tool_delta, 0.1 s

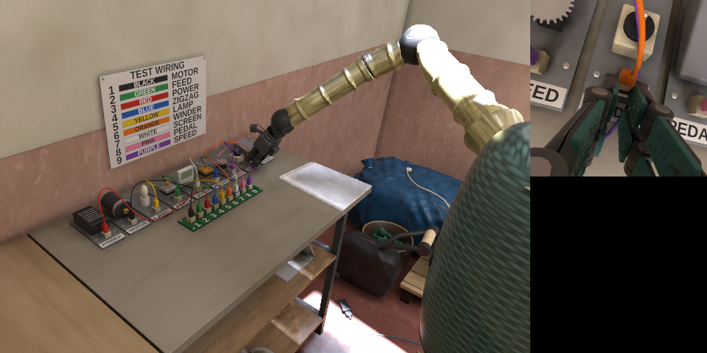R 9 737 1408, -41 85 32, 63 0 78, 12. Base. Camera 773, 4 50 87, 100 -7 0

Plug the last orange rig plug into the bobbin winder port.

R501500499501501500515 B500500500
